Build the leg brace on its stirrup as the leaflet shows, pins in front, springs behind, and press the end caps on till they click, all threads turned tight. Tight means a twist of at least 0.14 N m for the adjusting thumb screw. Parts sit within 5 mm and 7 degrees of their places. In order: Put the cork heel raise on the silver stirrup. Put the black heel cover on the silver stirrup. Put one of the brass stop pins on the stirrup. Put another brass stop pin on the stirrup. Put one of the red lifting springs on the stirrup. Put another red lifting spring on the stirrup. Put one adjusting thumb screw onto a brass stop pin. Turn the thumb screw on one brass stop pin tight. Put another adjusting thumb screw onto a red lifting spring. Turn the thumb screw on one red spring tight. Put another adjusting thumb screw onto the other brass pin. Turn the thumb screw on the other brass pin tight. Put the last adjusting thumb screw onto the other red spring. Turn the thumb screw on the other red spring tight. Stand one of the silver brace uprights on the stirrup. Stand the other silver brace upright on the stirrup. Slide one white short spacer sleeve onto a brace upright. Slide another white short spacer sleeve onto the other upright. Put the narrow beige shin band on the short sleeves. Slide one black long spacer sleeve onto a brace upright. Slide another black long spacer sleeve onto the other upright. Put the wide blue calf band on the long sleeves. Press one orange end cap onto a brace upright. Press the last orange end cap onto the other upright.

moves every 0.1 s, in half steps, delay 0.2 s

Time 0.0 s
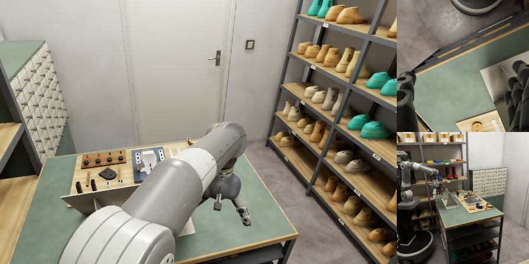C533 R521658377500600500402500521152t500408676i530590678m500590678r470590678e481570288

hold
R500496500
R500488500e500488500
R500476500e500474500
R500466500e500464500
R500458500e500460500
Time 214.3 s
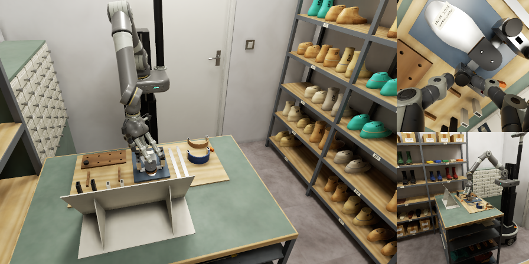C533 R435683487500600500580500440024t500475676i530622659m500523678r470621660e415547557

Rt500504499i500502498m500496499r500503497
Rt500508497i500499500m500493497r500501499
Rt500511497i500495504m500490496r500496503
R500500500500504500500i500493506m500490496r500493505
R500500500500530500500i500494505m500489496r500493505
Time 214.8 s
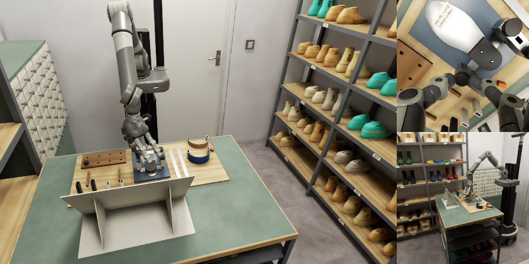C533 R435683487500600500580500440020t500476676i530619662m500520678r470619662e415547557

R500500500500562500500i500495503r500496503
R500500500500586500500i500495503r500499500
R500500500500600500500r500501499
R500500500500606500500
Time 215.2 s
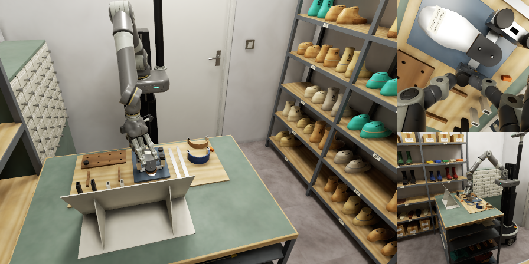C533 R435683487500600500556500417019t500477676i530609670m500520678r470607671e419547558

R500500500500606500500
R500500500500604500500
R499500499500606500500
R500500500500606500500
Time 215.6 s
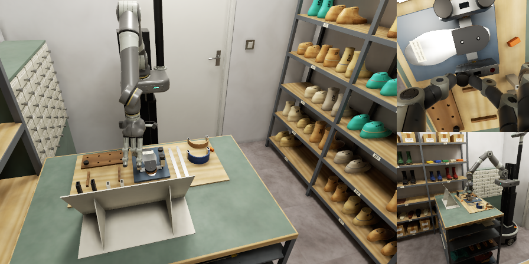C533 R435683487500600500479500402019t500477676i530603674m500520678r470604673e427547559

R500500500500604500500
R500500500500604500500
R500500500500606500500
R499500501500606500500
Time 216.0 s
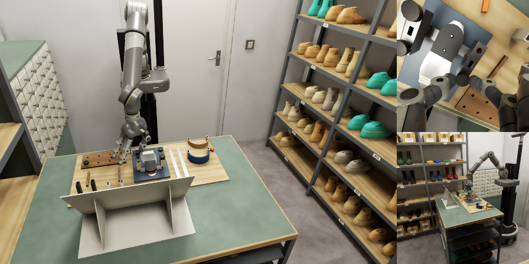C533 R435683487500600500414500449019t500477676i530603674m500520678r470603673e436548560

R499500501500604500500
R499500501500604500500
R499498501499604501500
R500498500501592501500
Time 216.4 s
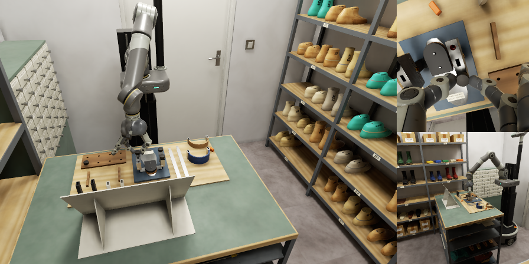C533 R435683487501600500404501528019t500477676i530603674m500520678r470603673e445550562

R500500500500574500500
R499500501500542500500
R499498501
hold
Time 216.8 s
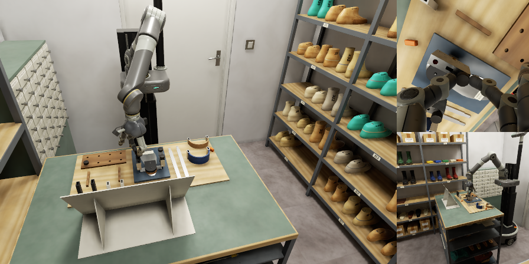C533 R435683487500600500440500580019t500477676i530603674m500520678r470603673e452553563

hold
R499498501500514500500t500513495i500507496m500482493r500506496e501498501
R499500501500532500500t500519492m500474488
R499500501500542500500i500506496m500473488r500505497
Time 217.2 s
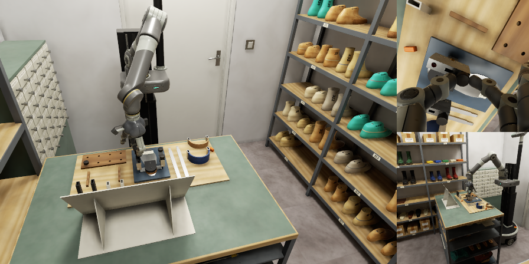C533 R435683487500600500442500582019t500477676i530603674m500520678r470603673e452553563

R500498500500546500500t500520492i500503498
R500498500500548500500r500503498
R499498501500550500500
R500498503499550501500m500473488
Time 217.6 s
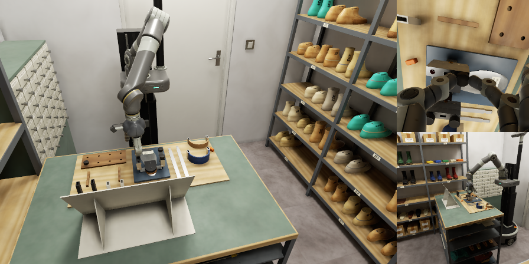C533 R435684487500600500472500596018t500478676i530606672m500519678r470607671e456555563

R499498501499550501500
R499498501500550500500r500499500
R499498501500550500500
R501498501500544500500r500498501
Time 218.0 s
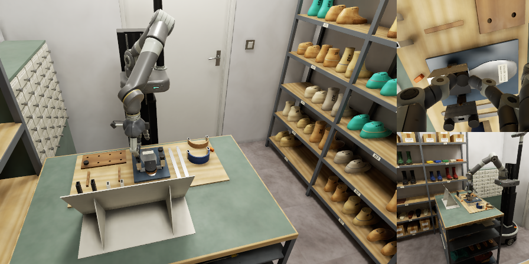C533 R435683487500600499510501600018t500478676i530606672m500519678r470608670e462558564

R501498501500536500500r500495503
R501500501500522500500r500494503
hold
hold
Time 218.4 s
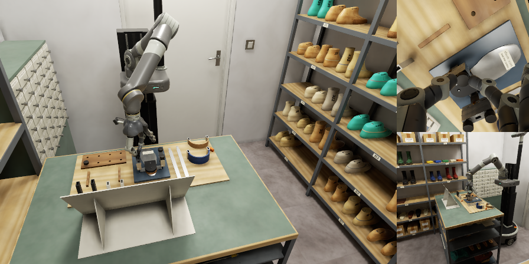C533 R435683487500600500539501592018t500478676i530606672m500519678r470604672e465561565

Rt500514495i500502499m500479492r500498501
Rt500505499i500501500m500493498r500501500
Rt500499500m500501500
Rt500498500m500502500
Rt500497500m500503500
Rt500496500m500504500
Rt500494499i500509494m500505500r500511493
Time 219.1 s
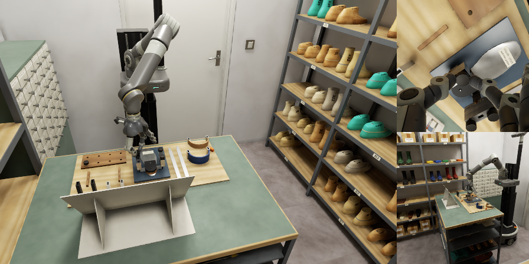C533 R435683487500600499540501592022t500476677i530605672m500521678r470601674e465561565

Ri500507495r500514491
Rt500498499i500513490m500503500r500514491
Ri500509493r500512491
Rr500510492
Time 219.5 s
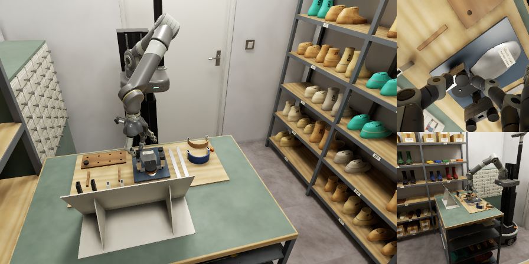C533 R435683487500600499541501591032t500471676i530610669m500526678r470612668e465561565

Ri500507495r500506495
Rr500505496
Ri500505496r500503497
Ri500506494
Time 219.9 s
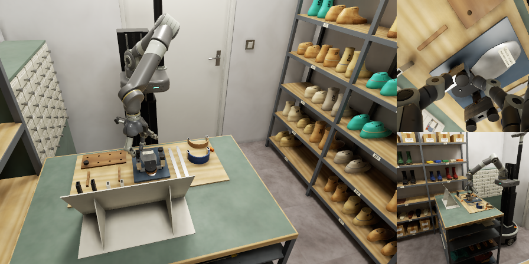C533 R435683487500600499541501591033t500471676i530616664m500527678r470622660e465561565

Ri500506495r500503497
Rr500504496
Ri500505496
hold
R500502500r500505496
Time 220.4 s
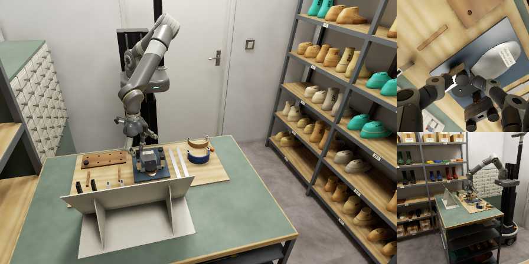C533 R435683487500600499540501591033t500471676i530622659m500527678r470621660e465561565

hold
Rr500503497
hold
R500492500
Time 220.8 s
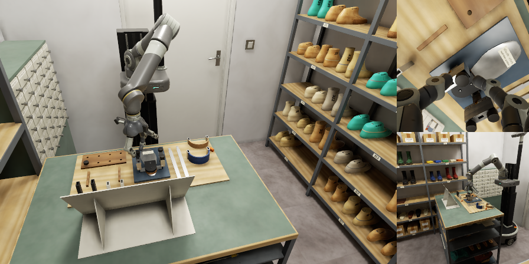C533 R435684487500600499541501591033t500471676i530625657m500527678r470625657e465561565

R500480500
R493468501500498500500
R483464502501494499500
R463472501501486499500
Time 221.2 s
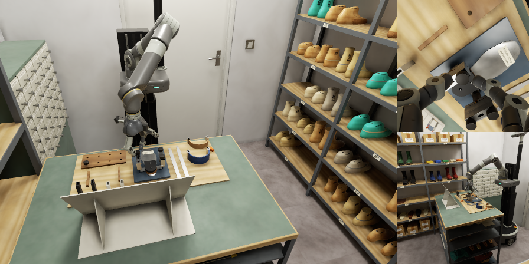C533 R435681487500600499540501592033t500471676i530625657m500527678r470625657e465559566

R438484500500474500500e455476490
R419498504500458500500e438476481
R406508505500438500500e429480473
R408516503500422500500t500499500m500501500e423482473
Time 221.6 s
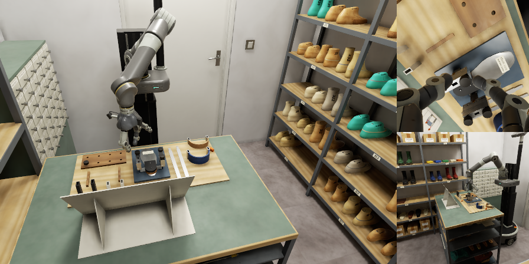C533 R425676488500600499525500597033t500471676i530625657m500527678r470625657e455554564

R416518504500414500500e422484474
R423518503500410500500e424488477
R428520504499408501500e426492481
R429522503499408501500e427494483
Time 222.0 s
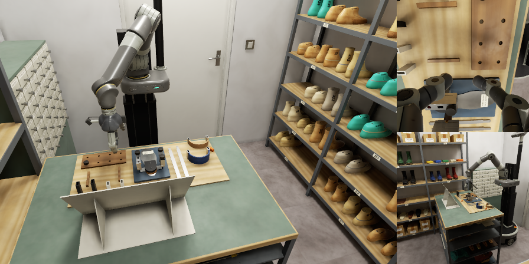C533 R405679489500600500465500594034t500470676i530625657m500528678r470625657e438550558

R428524504500408500500e424500483
R422528504500412500500e422506480
R416536504500418500500
R416542504500434500500
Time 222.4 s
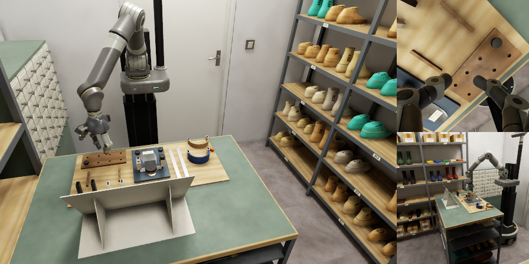C533 R389685489500600500412500548035t500470676i530625657m500528678r470625657e421550554

R423550503500454500500
R443548503499470501500
R469538502497484500500
R490522501
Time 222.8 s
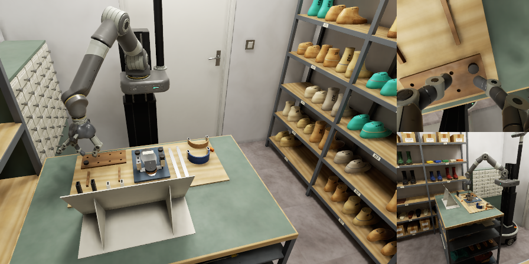C533 R372695490500600501400500504035t500470676i530625657m500528678r470625657e407556549

R499508501500500500500
hold
hold
R499510501499500501500
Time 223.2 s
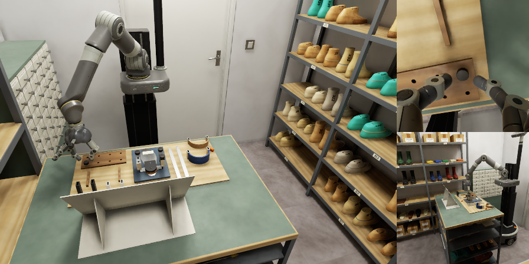C533 R369699490500600500400500499035t500470676i530625657m500528678r470625657e405558547

R499522501
R500528503
R500524500
R500514500
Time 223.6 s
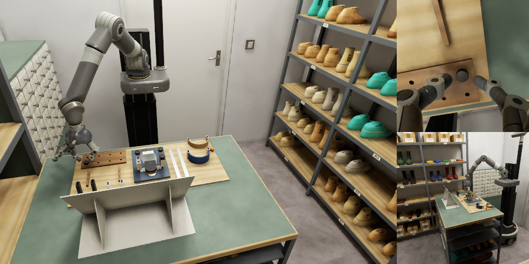C533 R369702490500600500400500499035t500470676i530625657m500528678r470625657e404560546

R500504500
hold
Rt500504500m500496500
Rm500495500
Rt500504500m500495500
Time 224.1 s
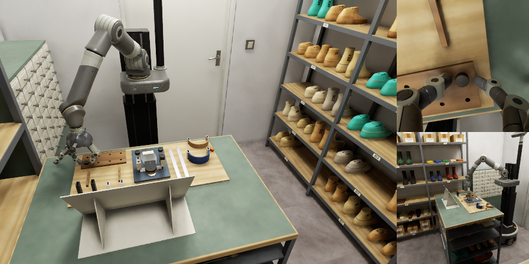C533 R369705490500600500400500499035t500470676i530625657m500528678r470625657e404561545

Rt500504500m500495500
Rt500504500m500495500
Rt500504500m500495500
Rt500501500m500495500
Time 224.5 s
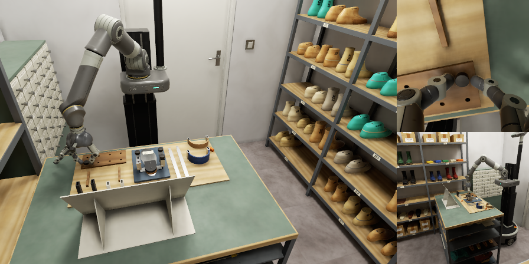C533 R369705490500600500400500499024t500474676i530625657m500522678r470625657e404561545

Rt500501500i500499501m500496499r500499501
Rt500504499i500496503m500492497r500495505
Rt500508497i500493506m500488495r500493506
Ri500493506r500493506
Rt500509497i500492506r500492506
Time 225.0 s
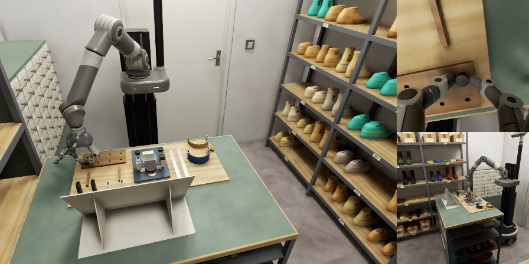C533 R369705490500600500400500499020t500475676i530622659m500519678r470623659e404561545

Ri500492506r500492506
Ri500492506m500488496r500492506
Ri500492505r500492505
R500498500i500492505r500492505
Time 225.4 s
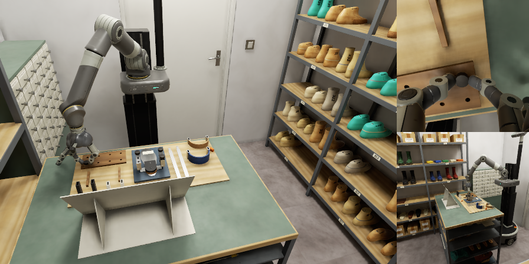C533 R369705490500600500400500499019t500476675i530613666m500519678r470613666e404561545

R500488500i500492505r500492505
R503474500i500492505r500492505
R511458498500492500500
R527450494500482500500
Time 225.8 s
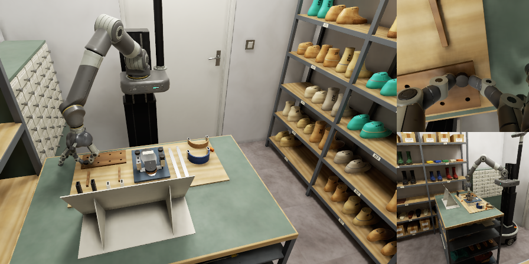C533 R369703490500600500400500499019t500476675i530604672m500519678r470604672e405559546

R549448488500466500500
R569450483501450501500
R576458482501432501500
R574466483501418499500
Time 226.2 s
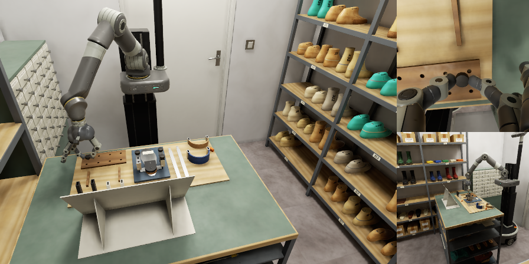C533 R377692488500600499402500480019t500477675i530599675m500519678r470600675e409552552

R564472484501412499500
R557476485500408500500
R556480487500408500500
R554482488501410499500
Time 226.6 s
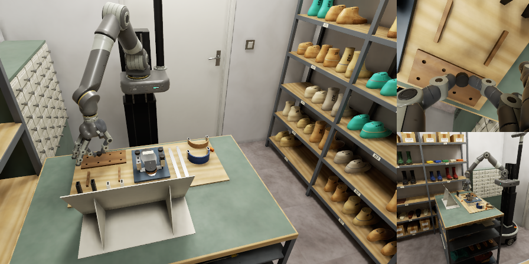C533 R392685485500600499434499425019t500477675i530599675m500519678r470599675e410548556

R550482486501410499500
R550484486500410500500
R554486488500410500500
R556484487500410500500
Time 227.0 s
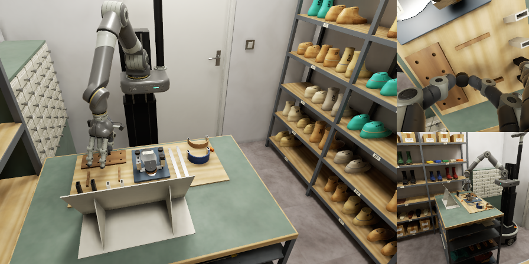C533 R404681482500600500498500400019t500477675i530599675m500519678r470599675e409547557

R560484485500410500500
R567486484500410500500
R577488480500416500500
R583492481500428500500
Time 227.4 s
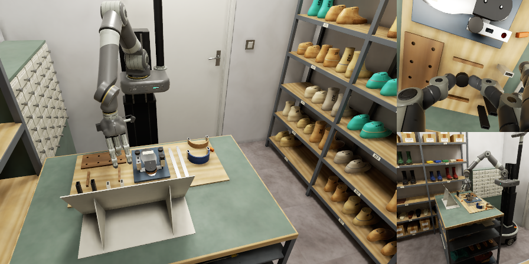C533 R417678479500600500564500423019t500477675i530599675m500519678r470599675e408548556

R577504480500448500500
R566512483500464500500
R543520490500478500500
R520520495500490500500
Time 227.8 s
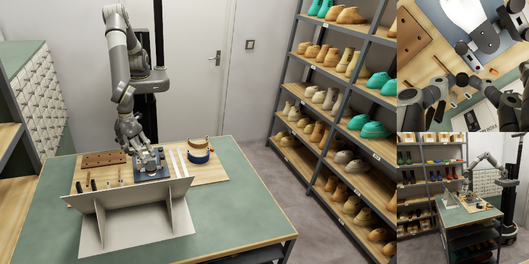C533 R434677474500600500593500462019t500477675i530599675m500519678r470599675e412552552

R507512499499496499500
hold
R499500501
R499500501500500500500
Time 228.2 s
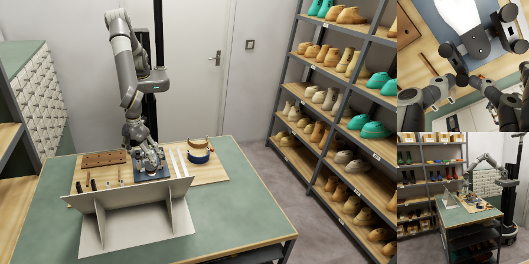C533 R439681473500600500595500470019t500477675i530599675m500519678r470599675e413554550

R500500500
R501504499
R503510500
R503512500
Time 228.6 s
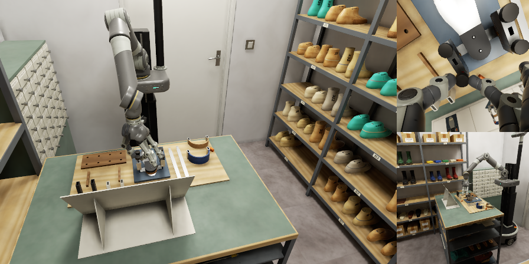C533 R439681473500600500595500470019t500477675i530599675m500519678r470599675e413554550

R500512500
hold
hold
R500502500501500501500
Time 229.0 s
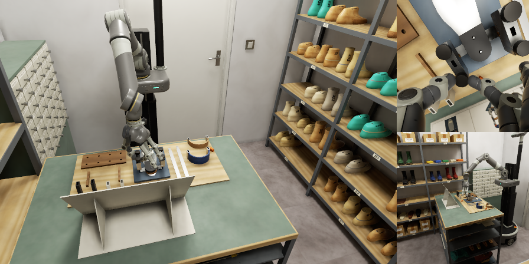C533 R439683473500600500595500470019t500476676i530599675m500518678r470599675e414555549

R500502500
hold
R500502500500504500500
R500502500500530500500
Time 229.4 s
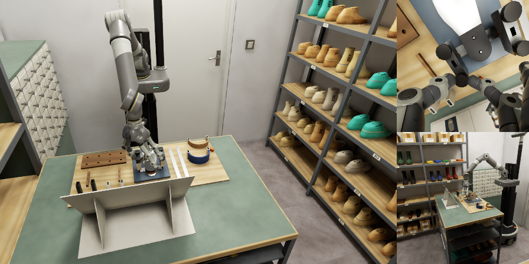C533 R439683473500600500595500470019t500476676i530599675m500518678r470599675e414556549

R497502500500560500500
R497502500500582500500
R497502500500596500500
R497502500500602500500
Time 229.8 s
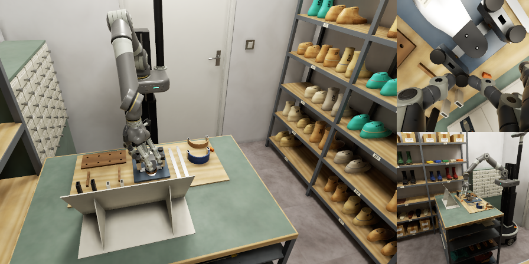C533 R439683473500600500576500435019t500476676i530599675m500518678r470599675e417555550

R499502501500602500500
R499502501500604500500
R499502501501604501500
R499502501501602501500
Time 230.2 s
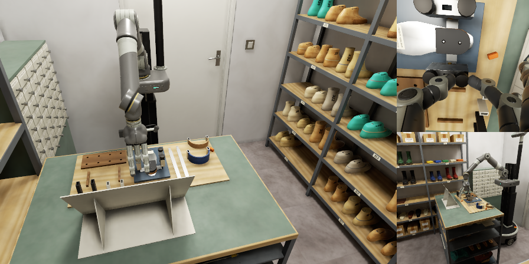C533 R439683473500600499507499400019t500476676i530599675m500518678r470599675e424554551

R499502501500602500500e527502505
R497502503500602500500
R499502501500600500500
R500502503500602500500
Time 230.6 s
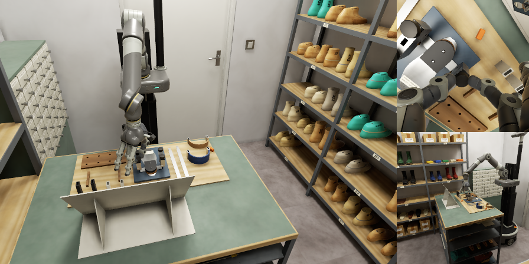C533 R438683473500600500434500424019t500476676i530599675m500518678r470599675e431555552

R500502503500602500500
R500502503500602500500
R500502503500600500500
R500502503500600500500
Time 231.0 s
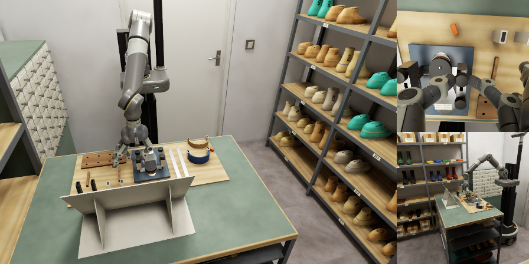C533 R438683473500600500400500493019t500476676i530599675m500518678r470599675e440556554

R501502501500602500500
R501502501500602500500
R501502501500602500500
R501502501500600500500
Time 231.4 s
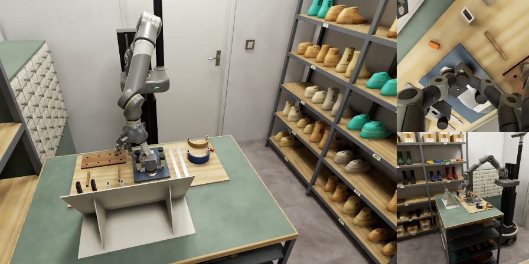C533 R438683474500600500425500566019t500476676i530599675m500518678r470599675e449559555

R501502501500598500500i500501499m500490497r500500499
R500502500500588500500
R500502500500572500500
R500502500499540501500i500498501r500496501
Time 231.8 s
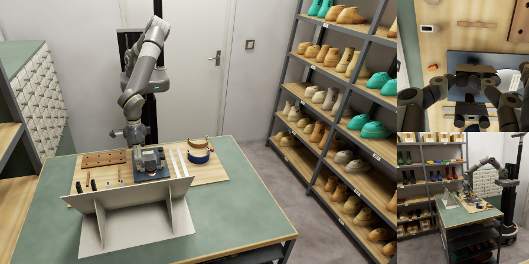C533 R439683474500600500489500599019t500476676i530599675m500518678r470599675e457563557

R500502500499512501500
hold
hold
Rt500504499m500495499
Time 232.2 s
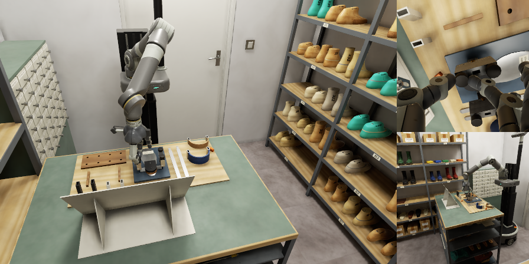C533 R439683474500600500508500600021t500475676i530599675m500519678r470596676e460565557

Rt500499500i500501500m500499500r500501500
Rt500498500m500501500
Rt500497500m500503500
Rt500496500m500504500
hold
Rt500499500i500504497m500504500r500505497
Ri500515491m500503500r500516491
R500500500500484500500i500517489m500503500r500520488
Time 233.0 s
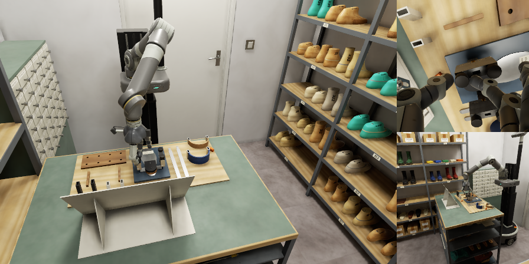C533 R439683474500600500507500600028t500471676i530599675m500523678r470596676e460565557

R500500500500454500500i500518487r500519488
R497500500501428499500i500510492r500514490
R497498500500410500500i500510492r500509493
R499500499500400500500r500506495
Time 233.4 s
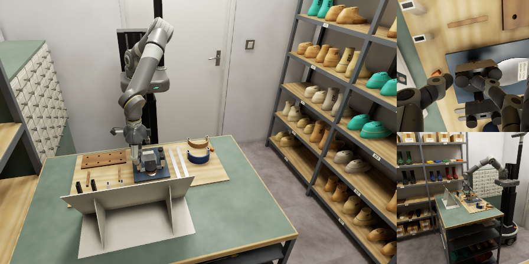C533 R439683474500600500483500599031t500472676i530615666m500526678r470617663e456563556

R500500500500398500500i500505496
R500500500500400500500i500503497
R500498500500400500500e454482491
R500498500501400499500i500502498
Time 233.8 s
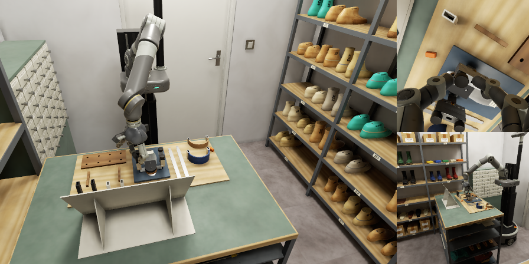C533 R438683474500600500420500560031t500472676i530623658m500526678r470624658e447558555

R499498499500400500500i500504496
R500500500500398500500
R501500499500398500500
R501500499500400500500
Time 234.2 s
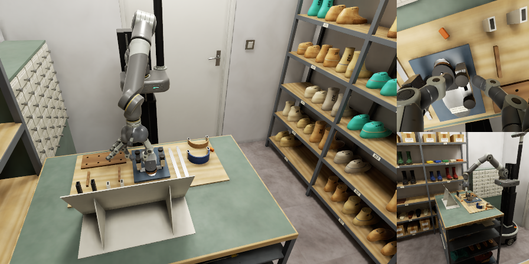C533 R438683474500600500401499485031t500472676i530622660m500526678r470624657e438555554

R500500500501400499500
R500500500501400499500
R500500500500400500500
R500500500500400500500
